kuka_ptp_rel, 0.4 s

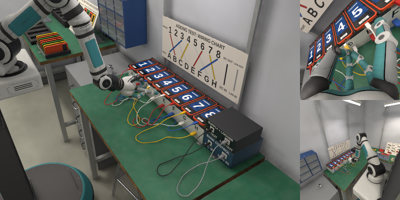R joints 32 46 122 142 51 11, 623 -205 114, 87 3 -48, -48 3 -87, 1, tips 0 -7 143, 89 -29 145, 7 6 144, -7 6 144, -89 -29 145. Torso joints 737. Base. Camera 35 -1236 861, 43 71 -57, 85 -52 -1

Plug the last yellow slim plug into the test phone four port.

PTP_REL {A1 -1.39, A2 2.10, A3 -2.54, A4 2.56, A5 0.87, A6 -0.42}
GRIP(0.0)
